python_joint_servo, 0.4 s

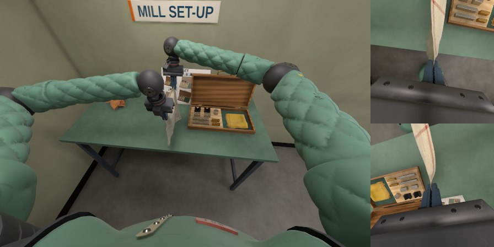R joints 87 14 -84 82 93 -97 -108, 812 110 1180, -13 1 -99, 6 100 0, 2. L joints 79 50 -79 138 75 -92 78, 563 126 1166, 21 -8 -97, -14 -99 5, 2. Torso joints 828. Base. Head 3 47. Camera 146 8 1586, 67 3 -74, 5 -100 0
right.servo_j([1.517, 0.249, -1.459, 1.438, 1.624, -1.700, -1.882])
right.gripper.move(0.002)
left.servo_j([1.386, 0.871, -1.377, 2.402, 1.313, -1.601, 1.368])
left.gripper.move(0.002)
torso.move(0.828)
base.move(0.000, 0.000, 0.000)
head.move(0.054, 0.821)

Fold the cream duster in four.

right.servo_j([1.502, 0.255, -1.461, 1.443, 1.618, -1.690, -1.898])
right.gripper.move(0.000)
left.servo_j([1.414, 0.825, -1.396, 2.376, 1.386, -1.679, 1.466])
left.gripper.move(0.000)
head.move(0.057, 0.818)
